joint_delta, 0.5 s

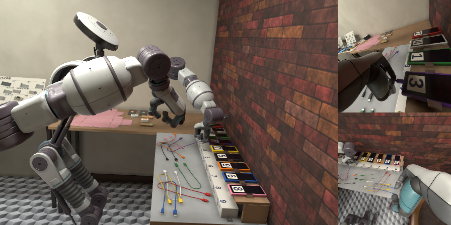R joints 137 100 -86 115 -67 92 -141, 450 -488 418, -34 50 -80, 90 -7 -42, 9, tips 24 37 133, 26 79 135, 8 54 93. L joints 124 15 -122 85 -79 102 11, 715 98 104, 11 12 -99, 55 -84 -3, 0, tips 17 -51 133, 28 -65 136, 9 -54 88. Torso joints 458. Base. Camera 435 -1366 707, 4 96 -28, 100 -2 6

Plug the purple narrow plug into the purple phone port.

R500499499500500499501501t500500500i500500500m500500500 L500502500502497498502500t505509501i499490499m500500503 B500500500
